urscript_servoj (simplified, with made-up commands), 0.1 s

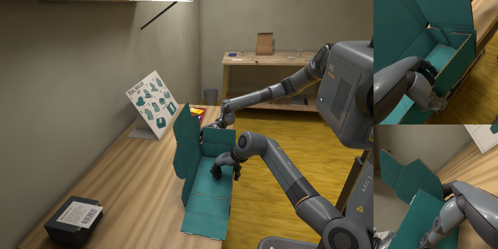R joints 11 51 -30 94 140 -38 -1, 519 -113 976, -17 98 -6, 97 16 -16, 96, tips 17 -15 120, 29 110 121, 6 111 122, -18 107 121. L joints 15 36 -58 121 9 -72 50, 426 23 901, -11 -1 -99, -93 36 10, 54, tips 18 -12 123, 27 -86 124, 6 -77 124, -15 -76 121. Torso joints 767. Base. Camera 417 685 1506, 22 -85 -49, -97 -22 -4
right: servoj([0.1992, 0.8904, -0.5195, 1.6357, 2.4485, -0.6607, -0.0146])
right: rq_move(0)
right: set_thumb([0.017, -0.015, 0.120])
right: set_index([0.029, 0.110, 0.121])
right: set_middle([0.006, 0.111, 0.122])
right: set_ring([-0.018, 0.107, 0.121])
left: servoj([0.2583, 0.6202, -1.0116, 2.1078, 0.1634, -1.2593, 0.8738])
left: rq_move(112)
left: set_thumb([0.018, -0.012, 0.123])
left: set_index([0.027, -0.086, 0.124])
left: set_middle([0.006, -0.077, 0.124])
left: set_ring([-0.015, -0.076, 0.121])
set_torso([0.767])
set_base([0.000, 0.000, 0.0000])

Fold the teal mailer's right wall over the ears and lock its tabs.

right: servoj([0.1187, 0.9018, -0.4934, 1.7218, 2.4599, -0.6003, -0.0381])
right: set_thumb([0.017, -0.016, 0.120])
right: set_index([0.030, 0.108, 0.122])
left: servoj([0.2654, 0.6124, -1.0191, 2.0707, 0.2039, -1.2719, 0.8623])
left: rq_move(116)
left: set_thumb([0.017, -0.013, 0.123])
left: set_index([0.027, -0.083, 0.125])
left: set_middle([0.006, -0.080, 0.125])
left: set_ring([-0.016, -0.076, 0.121])
set_torso([0.766])
set_base([0.000, 0.000, 0.0003])
